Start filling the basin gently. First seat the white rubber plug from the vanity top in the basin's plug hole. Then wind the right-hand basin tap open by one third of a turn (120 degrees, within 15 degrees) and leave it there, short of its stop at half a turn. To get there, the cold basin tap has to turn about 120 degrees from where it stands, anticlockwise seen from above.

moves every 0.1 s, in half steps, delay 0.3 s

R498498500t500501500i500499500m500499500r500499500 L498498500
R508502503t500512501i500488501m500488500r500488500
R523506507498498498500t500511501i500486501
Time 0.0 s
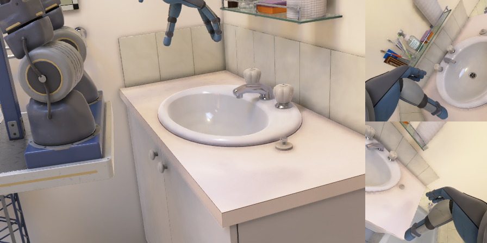C520 R501540476500600500599500515081t513490603i518589604m503590605r489590602e401464483 L478528606500600500401500485081t513510603i518411604m503411605r489410602e394463551

R545512511496496498500t500514500i500487500m500488500r500489500
R564520519494496497500t500512500i500489500m500488500r500489500
R578530525494496497500t500511500i500495500m500488500r500489500
R581540529494494495500t500506500i500495500m500495500r500495500
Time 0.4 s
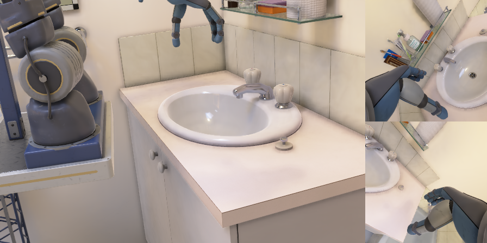C520 R504541477501600499599499516065t513500604i518577605m503579605r489579602e404463482 L478528606500600500401500485081t513510603i518411604m503411605r489410602e394463551

R581548533496494496500t500502500i500499500r500496500
R579552535498496498500t501511499i500493499m500498499
R573558534498498498500t500499500i500499500m500499500
R566564536500498498500t500510499i500493500m500495500
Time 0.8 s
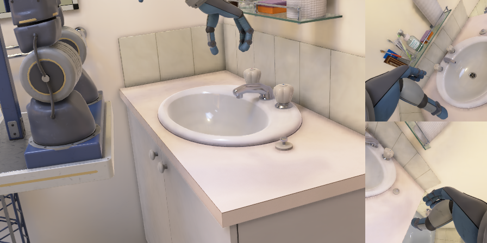C520 R522549483503600495598498520045t513511604i518568605m503568605r490569602e423461482 L478528606500600500401500485081t513510603i518411604m503411605r489410602e394463551

R560568537502500498500t499496500i500501500m500499500
R554574538504502498500t500497500i500501500
R544580537504504500500m500501500
R534584536506506503500
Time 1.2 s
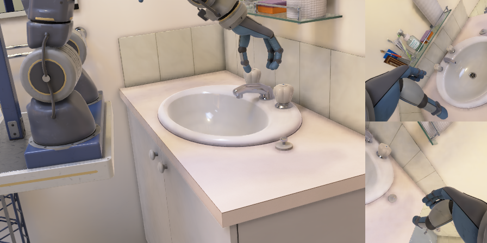C520 R538563491504600494598498522035t513517604i518563605m503566605r490567602e447464485 L478528606500600500401500485081t513510603i518411604m503411605r489410602e394463551

R524586535506506503500
R519590530506506503500
R519588526504506502500
R520582520
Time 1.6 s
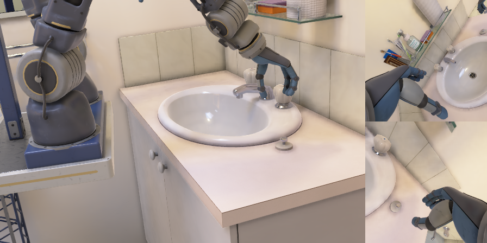C520 R548582499502600497598499518040t513513604i518566605m503566605r490567602e468473479 L478528606500600500401500485081t513510603i518411604m503411605r489410602e394463551

R517562514502500500500
R509542507
R504524502
R500510500
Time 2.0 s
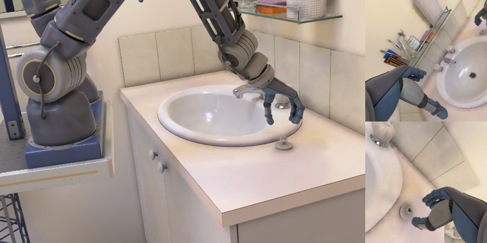C520 R552601504500600500599500515041t513513604i518566605m503566605r490567602e486487473 L478528606500600500401500485081t513510603i518411604m503411605r489410602e394463551

hold
hold
hold
hold
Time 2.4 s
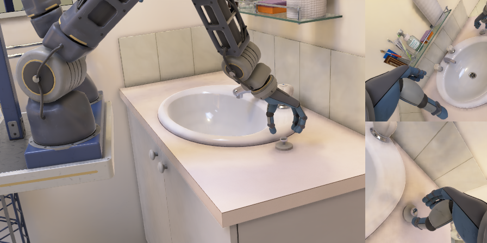C520 R554606505500600500599500515041t513513604i518566605m503566605r490567602e491492471 L478528606500600500401500485081t513510603i518411604m503411605r489410602e394463551

hold
R496496500
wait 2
R498502500t500502500i500499500m500499500r500499500
R498516500t500505500i500495500m500495500r500495500
R498528500
R498532500t500504500i500495500m500495500r500495500
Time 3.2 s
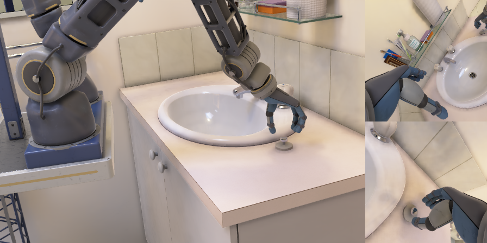C520 R553605505500600500599500515041t513513604i518566605m503566605r490567602e491492471 L478528606500600500401500485081t513510603i518411604m503411605r489410602e394463551

R498528500t500504500i500495500m500495500r500494500
R498518498i500495500m500495500r500494500
R498508500t500503500i500495500m500495500r500494500
R498502500t500504500i500495500m500495500r500494500
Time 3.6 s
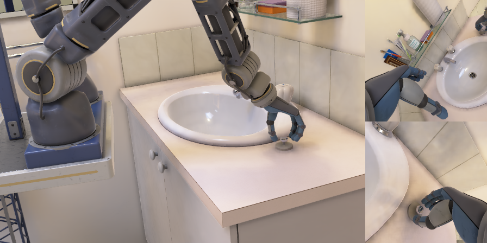C520 R553612505500600500599500515030t513517604i518560605m503561605r490561602e494496469 L478528606500600500401500485081t513510603i518411604m503411605r489410602e394463551

R498502500i500495500m500495500r500494500
R498506500t500504500i500495500m500495500r500494500
R498508500t500504500i500495500m500495500r500494500
R496508500t500504500i500495500m500495500
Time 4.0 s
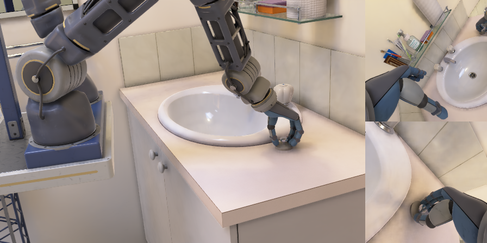C520 R553614505500600500599500515020t513521604i518554605m503554605r490554603e496499468 L478528606500600500401500485081t513510603i518411604m503411605r489410602e394463551

Rt500503500
Rt500506499i500497499m500500499r500497500
Rt501511497i500494498m500500499
R494506499t501516495i500492496m500499498
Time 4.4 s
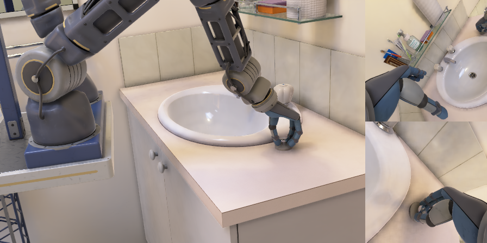C520 R554614505501600500599499515014t513523605i518551606m503548605r490547603e496499468 L478528606500600500401500485081t513510603i518411604m503411605r489410602e394463551

R494486499m500498499
R496462500t501514495i499491497m500497499r500498500
R493440507t502512497
R491436513e461450528
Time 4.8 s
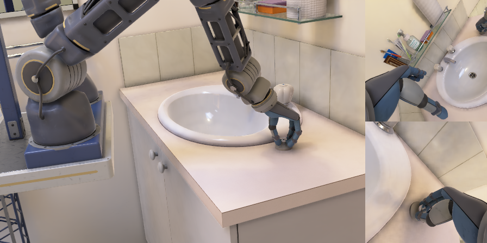C520 R553614505500600501599500515009t513527604i518549605m503548604r490545603e496499468 L478528606500600500401500485081t513510603i518411604m503411605r489410602e394463551

R490448515e467460525
R491464513
R493480507
hold
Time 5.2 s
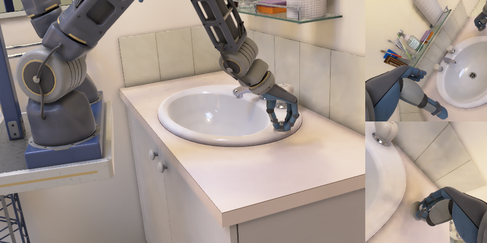C520 R552602507500600500599500515007t512528604i518550605m503546604r490543603e489490473 L478528606500600500401500485081t513510603i518411604m503411605r489410602e394463551

hold
hold
R491498513
R482496532500502500500
R470494553
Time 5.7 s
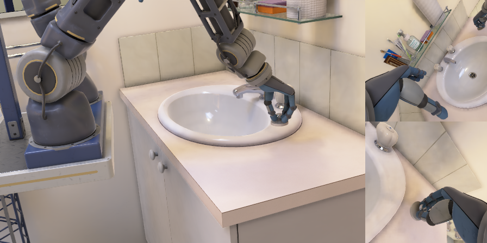C520 R551599508500600500599500515007t512528604i518550605m503546604r490543603e486486476 L478528606500600500401500485081t513510603i518411604m503411605r489410602e394463551

R460494570500502500500
R455492581500504500500e492492549
R450494587500504500500
R450502591500504500500
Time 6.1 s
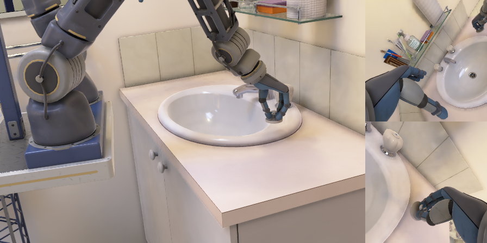C520 R548598515500600500599500514007t512528604i518550605m503546604r490543603e485485480 L478528606500600500401500485081t513510603i518411604m503411605r489410602e394463551

R450510591500506500500
R450520587
R452528585500504500500e516530556
R455538581500506500500e524542559
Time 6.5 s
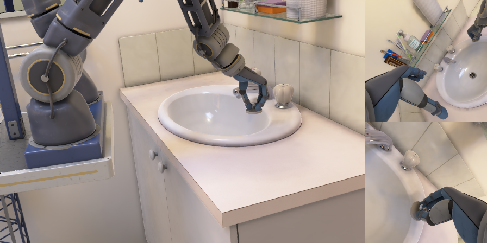C520 R538598534500600500599500511007t512528604i518550605m503546604r490543603e484484492 L478528606500600500401500485081t513510603i518411604m503411605r489410602e394463551

R457548578
R458556574500504498500
R460560570500504498500
R462566566
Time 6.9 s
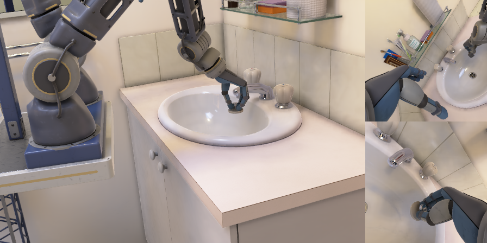C520 R527605553500600500600500507007t512528604i518550605m503546604r490543603e487491506 L478528606500600500401500485081t513510603i518411604m503411605r489410602e394463551

R467572559
R475574545e517574550
R480570532e516570538
R488554517
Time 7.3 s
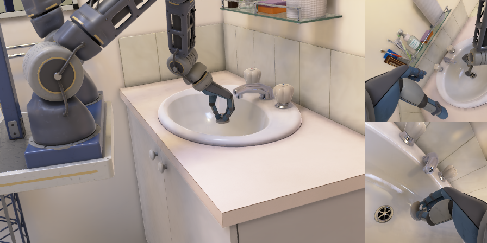C520 R519618569500600500600500505007t512528604i518550605m503546604r490543603e491504521 L478528606500600500401500485081t513510603i518411604m503411605r489410602e394463551

R495534506
R498516502
R498506500
Rt504511496m500499500
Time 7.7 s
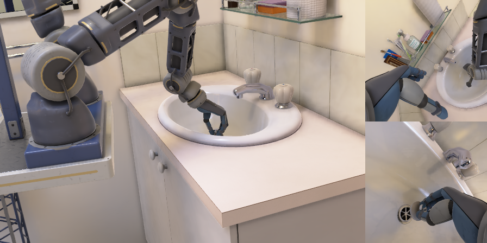C520 R515634577500600500600500505007t512528604i518550605m503546604r490543603e494518530 L478528606500600500401500485081t513510603i518411604m503411605r489410602e394463551

hold
hold
R498516498
R500534500
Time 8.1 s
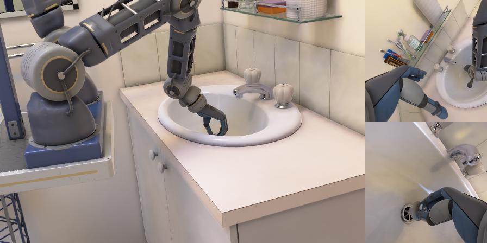C520 R515636577500600500600500505007t512528604i518550605m503546604r490543603e494521531 L478528606500600500401500485081t513510603i518411604m503411605r489410602e394463551

R500538500
R498532498
R496524498t501511497
R496518498
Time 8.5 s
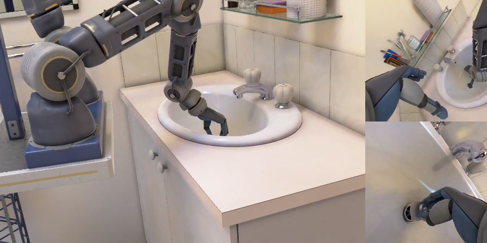C520 R515640577500600500600500505007t514528604i518550605m503546604r490543603e495524532 L478528606500600500401500485081t513510603i518411604m503411605r489410602e394463551

R496518498
R496522498
R494524497
hold
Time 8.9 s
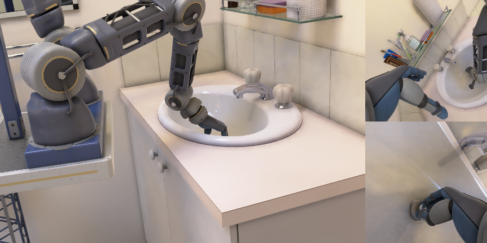C520 R515646577500600500600500505007t513528604i517549605m503546604r490543603e495529534 L478528606500600500401500485081t513510603i518411604m503411605r489410602e394463551

R494522495
hold
R494520495t501509497i500494498
R494512495t500503499i500498499m500499500
R494502495t500499500i500501500m500501500r500501500
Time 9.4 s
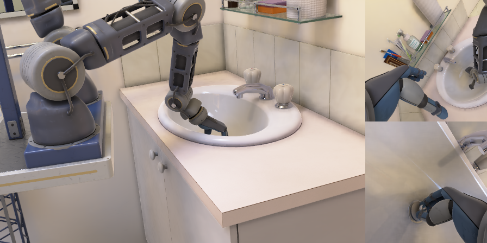C520 R515646577501600501600499505007t512527604i517549605m503546604r490543603e496529534 L478528606500600500401500485081t513510603i518411604m503411605r489410602e394463551

R494500497t500496500i500503500m500504500r500504500
Rt500495500i500505500m500506500r500506500
Rt500481500i500519500m500520500r500524500
Rt500471500i500534499m500530500r500530500
Rt500476500i499538497m500531500r500526500
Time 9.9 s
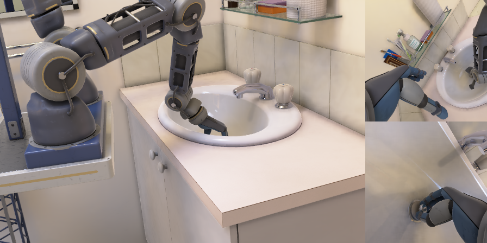C520 R514646577500600501600500505011t513526604i518551605m503548604r490545603e495529534 L478528606500600500401500485081t513510603i518411604m503411605r489410602e394463551

R500488498i499522498m500520500r500515500
R500468498500502500500t500496500i500503500m500507500r500509499e502476486
R503446494i500494502m500500501
R505424491
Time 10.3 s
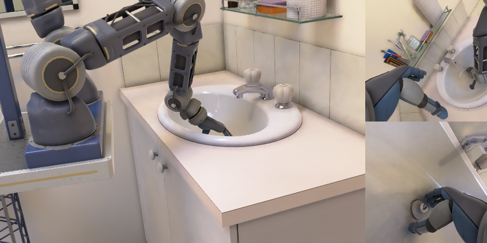C520 R514646577500600500600500505071t513499604i517586603m503580605r489575603e495529534 L478528606500600500401500485081t513510603i518411604m503411605r489410602e394463551

R515412477498506498500
R528410463497514492500i500498501m500499500
R533412455495522487500
R535414454494528485500e479444473
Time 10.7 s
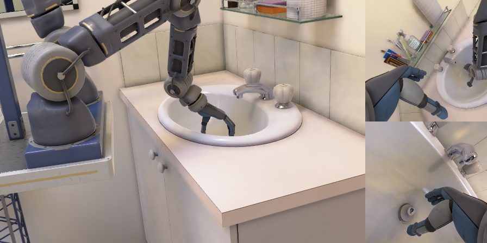C520 R516633575501600500600499504073t512497604i517583605m503582606r489582602e494519530 L478528606500600500401500485081t513510603i518411604m503411605r489410602e394463551

R535418456494530483500
R537422458494532483500
R544428465494532481500
R551436473494532481500
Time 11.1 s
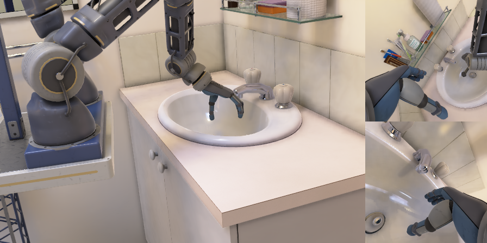C520 R524614565510599496598490486072t512497604i517581606m503582605r489582602e490504524 L478528606500600500401500485081t513510603i518411604m503411605r489410602e394463551

R564448487494532483500
R576460502494532483500
R587476518494530483500
R593490530494528483500
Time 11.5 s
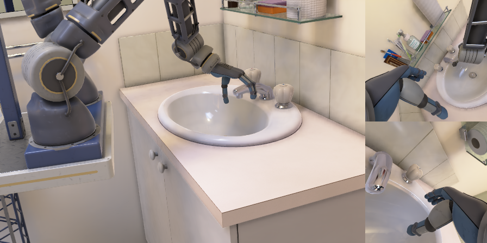C520 R535599558521597488590476463072t512497604i517581606m503582605r489582602e485497521 L478528606500600500401500485081t513510603i518411604m503411605r489410602e394463551

R589502536494524485500
R581510535495520487500
R561514527499512492500
R538516520
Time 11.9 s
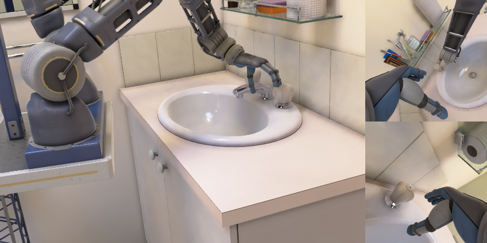C520 R555595563528593477576464446072t512497604i517581606m503582605r489582602e489508528 L478528606500600500401500485081t513510603i518411604m503411605r489410602e394463551

R519512512500500496500
R508506505
hold
hold
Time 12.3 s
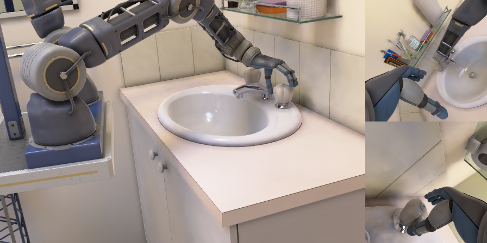C520 R567598568530592474570460440072t512497604i517581606m503582605r489582602e492525536 L478528606500600500401500485081t513510603i518411604m503411605r489410602e394463551

R498498500t500502500m500499500r500499500
R498504500t500506500i500496500m500495500r500495500
R498512502
R500516500t500505500i500496500m500495500r500495500
R500514500t500505500i500496500m500495500r500495500
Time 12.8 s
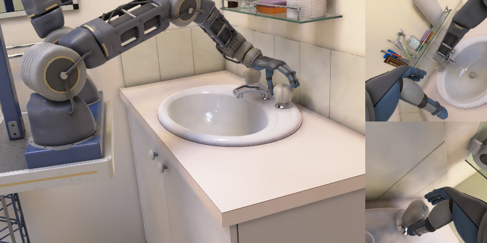C520 R567599569531591474569459441071t513498604i517581606m503581605r489582602e493527537 L478528606500600500401500485081t513510603i518411604m503411605r489410602e394463551

Rt500505500i500496500m500495500r500495500
R498500500t500500501i500496500m500495500r500495500
Rt500499500i500496500m500495500r500495500
Ri500501500m500495500r500495500
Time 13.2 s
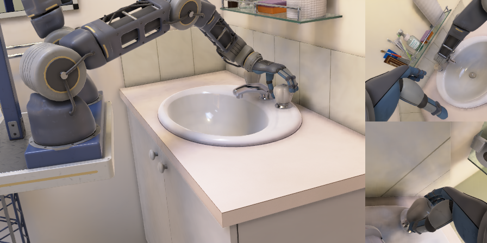C520 R568602569531591474569459441059t513504604i517576606m503575605r489575602e493529538 L478528606500600500401500485081t513510603i518411604m503411605r489410602e394463551

Rt500499500m500495500r500495500
Rm500498500r500495500
Rt501517500i500491500m500496499r500498500
Rt502534494i500481498m500491497
Rt503545487i500475496m500486496
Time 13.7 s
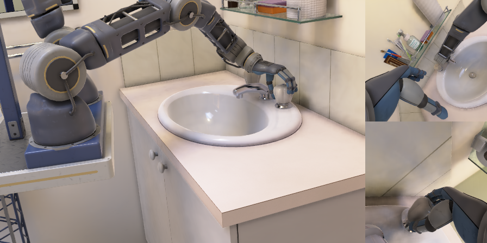C520 R568603569531591474569459441056t513503605i517574606m503568606r489567602e493530538 L478528606500600500401500485081t513510603i518411604m503411605r489410602e394463551

Rr500499500
R498496498500498500500t503543486i500477496m501483496r500495500
R498496498498492500500
R498496498498486498500r500497500
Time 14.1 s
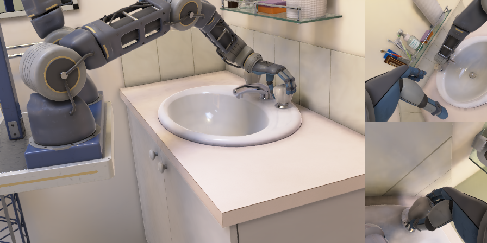C520 R567603569531592474570460440048t514508605i517569605m503568605r489566602e493529538 L478528606500600500401500485081t513510603i518411604m503411605r489410602e394463551

R498496498498478498500
R498496500498470498500t500544485
R498496500498464498500
R498496498498462498500
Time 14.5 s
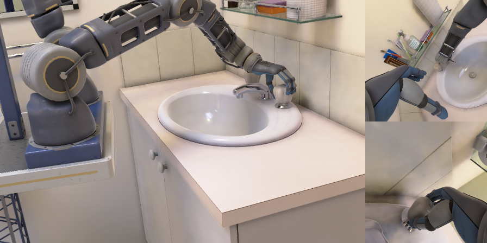C520 R567603569532592477574461445047t515508605i518568605m503567605r489563602e493527536 L478528606500600500401500485081t513510603i518411604m503411605r489410602e394463551

R498496498498460498500
R498496498498460498500e503468470
R496496498498462498500
R496496498498462498500t499544485
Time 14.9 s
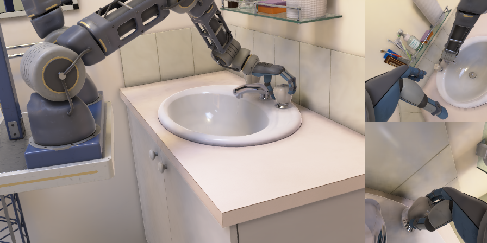C520 R567603569537592486586460467047t515507605i517568605m503567605r489563602e493518531 L478528606500600500401500485081t513510603i518411604m503411605r489410602e394463551

R498498498498462498500
R498496496500462498500
R496498496500460498500
R498498496498460496500
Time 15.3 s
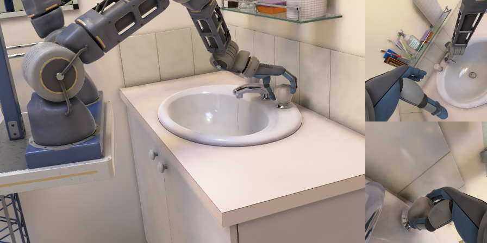C520 R567603569539592497592460493047t515507605i518568605m503567605r489563602e493511525 L478528606500600500401500485081t513510603i518411604m503411605r489410602e394463551

R498498496500462496500
R498498496500462498500
R498498496500462498500t498544485r501499500
R499498494500462498500
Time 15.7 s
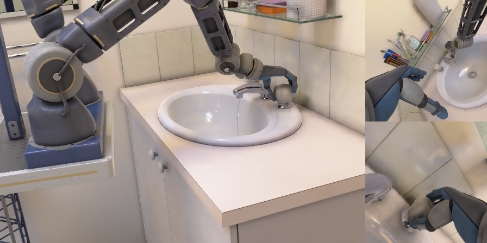C520 R567603569539592509589460520047t515508605i518568605m504567606r489563602e495507517 L478528606500600500401500485081t513510603i518411604m503411605r489410602e394463551

R499498494500460496500
R498498496500460496500e531522423
R500498496500462498500
R501498494502462498500
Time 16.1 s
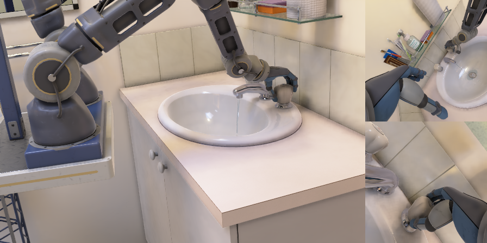C520 R567603569534592520580461545047t514508605i518568605m504567606r490563603e499507506 L478528606500600500401500485081t513510603i518411604m503411605r489410602e394463551

R501498494502460498500
R500498496502460498500
R500498496502462498500
R500498496502462498500
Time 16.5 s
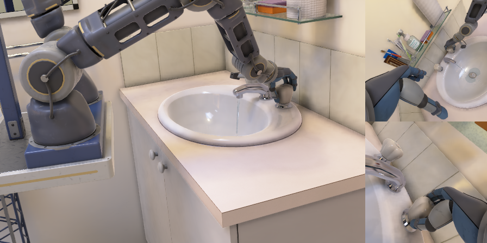C520 R567603569527592529564461566047t513508605i518568605m504567606r490564603e505513491 L478528606500600500401500485081t513510603i518411604m503411605r489410602e394463551

R502498496502460498500
R502498496502462496500
R505498494504466496500
R504498496504468498500
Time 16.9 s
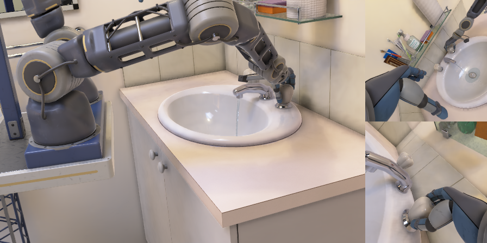C520 R566603569517592535542461582047t512508605i518568605m504567606r489564603e510528473 L478528606500600500401500485081t513510603i518411604m503411605r489410602e394463551

R504498496502474498500
R502498496502484498500
R502498496504492498500
hold
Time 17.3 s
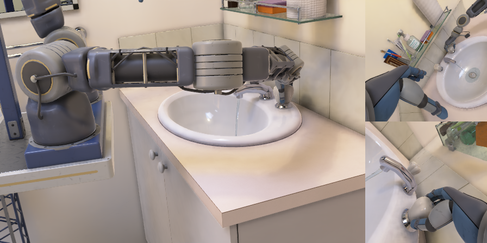C520 R566602569508592539520460590047t512508605i518568605m504568606r490564603e512552463 L478528606500600500401500485081t513510603i518411604m503411605r489410602e394463551

hold
R502496496t500534492i499483498m500487497r501498499
Rt500512499i500494500m500495499r500499500
Rt500499500i500501500m500501500r500501500
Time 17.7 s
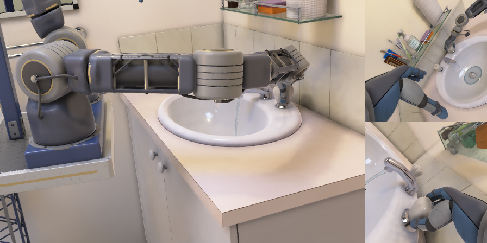C520 R566602569506592539515460591047t512508605i518568605m504568606r490564603e512557464 L478528606500600500401500485081t513510603i518411604m503411605r489410602e394463551

Rt500497500i500503500m500503500r500503500
Rt499496499i500504500m500505500r500506500
R498492498t500485498i500515500m500516499r500517500
R490480499t500485499i499517499m500520499r500519499
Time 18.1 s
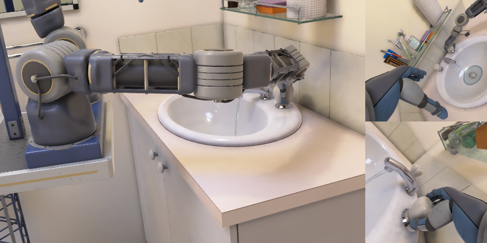C520 R566602569506592539515460591051t513506605i518571605m504569606r489565603e512557464 L478528606500600500401500485081t513510603i518411604m503411605r489410602e394463551

R478466498t500490500i499512499m500511499r500514499
R455456487t500498500i499501500
R434452475500504500500t500502501i500497501m500498500r500502500
R426452462500516500500i500497501
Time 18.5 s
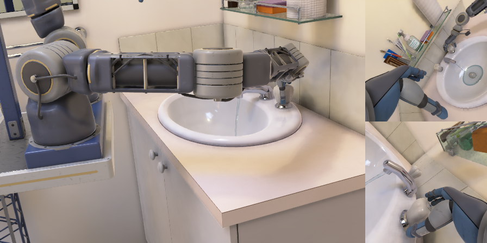C520 R565600568507591540515459590081t513492604i518588605m504587606r489582602e512556463 L478528606500600500401500485081t513510603i518411604m503411605r489410602e394463551

R427456454500528500500
R433460448500532500500
R443462447500530502500
R458470457500522500500
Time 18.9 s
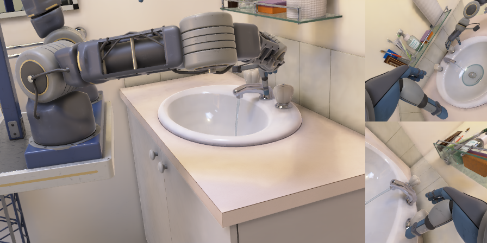C520 R552590561511591539523459588081t513492604i518586605m504586605r489586602e508538453 L478528606500600500401500485081t513510603i518411604m503411605r489410602e394463551

R471478471500512500500
R483486486500506500500
R492494495
hold
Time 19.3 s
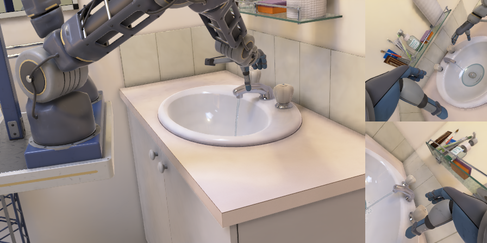C520 R541583551518591537540459582081t513493604i518586605m504586605r489586602e495506453 L478528606500600500401500485081t513510603i518411604m503411605r489410602e394463551

hold
hold
hold
hold
